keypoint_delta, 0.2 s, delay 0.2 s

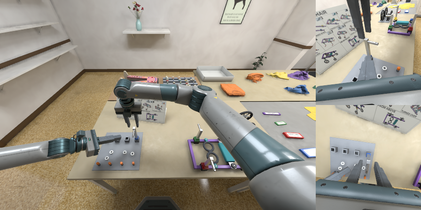R -147 520 383, 0 100 0, 100 0 1, 40. L -232 569 326, 72 50 48, 56 0 -83, 0. Base. Head 0 43. Camera 710, 0 68 73, 100 0 0

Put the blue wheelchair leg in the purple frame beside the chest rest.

R500535502500499497500499497 L500500500 B500500500
